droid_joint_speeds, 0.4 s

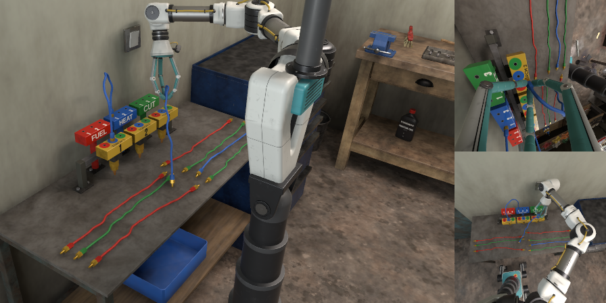R joints 92 48 -97 74 110 -94 -113, 586 -346 214, -27 22 -94, -71 62 35, 7, tips 0 -13 196, 8 4 198, -7 3 198. Torso joints 446. Base. Camera -289 876 929, 38 -76 -53, -87 -49 8

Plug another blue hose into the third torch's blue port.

[-0.03, -0.04, 0.00, -0.08, -0.01, 0.02, -0.04, 0.73, 0.000, -0.002, 0.002, 0.000, 0.000, 0.000, 0.003, 0.001, -0.002, 0.000, -0.001, 0.001, -0.001]
